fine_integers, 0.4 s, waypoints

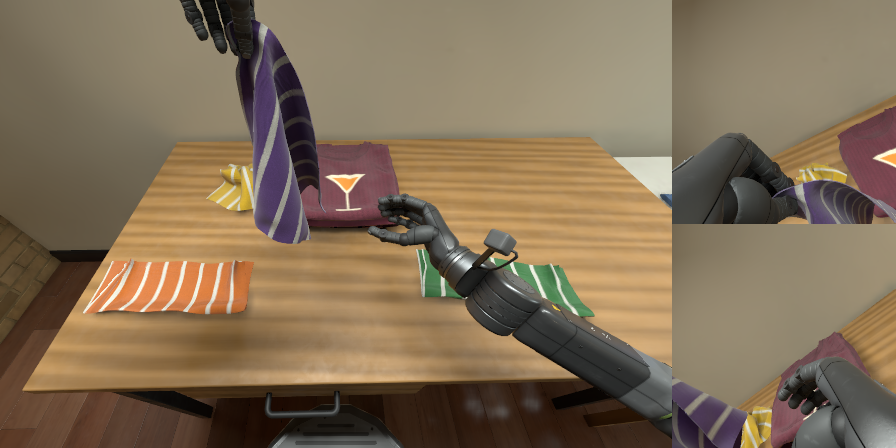R 451 -82 1007, 35 93 -15, 94 -34 4, 53, tips 15 13 124, 21 81 125, 4 81 126, -13 81 122, -27 82 109. L 480 102 1273, 15 4 -99, -96 -25 -15, 0, tips 14 -42 125, 23 -51 126, 3 -47 125, -12 -47 122, -28 -49 110. Base. Head 0 46. Camera 120 -1 1374, 65 0 -76, 0 -100 0
45073,-8190,100668,-15880,-11446,-13934,5259,1510,1299,12426,2096,8057,12532,384,8060,12561,-1281,8111,12200,-2733,8245,10945,48020,10180,127286,-23852,18500,-1416,0,1435,-4221,12495,2283,-5105,12588,339,-4675,12481,-1210,-4666,12190,-2805,-4862,10955,0,0,0,-2,7994

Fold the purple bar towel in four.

45627,-6410,100988,-17028,-10905,-14779,5213,1500,1262,12404,2099,8051,12535,387,8077,12565,-1209,8152,12161,-2796,8221,10907,48005,9339,126643,-25077,16616,-1222,28,1845,-7246,11009,1863,-3283,11778,475,-3935,12109,-1210,-4731,12191,-2797,-4858,10955,-4,-9,-1,-2,7994
